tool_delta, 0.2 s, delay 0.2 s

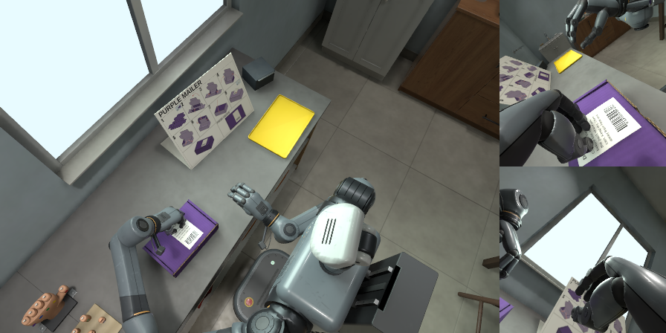R 11 1055 395, -67 51 54, -40 -86 31, 17, tips 17 30 123, 25 64 125, 6 64 124, -14 64 121. L -193 1135 302, 6 100 -5, -60 0 -80, 15, tips 17 -33 123, 25 -60 125, 6 -69 128, -14 -60 121. Camera 1232, 6 90 44, 100 -6 0

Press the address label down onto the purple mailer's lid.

R500500500500500500501t500500500i500500500m500500500r500500500 L530507505500500500497t500500501i500500500m500506497r500500500
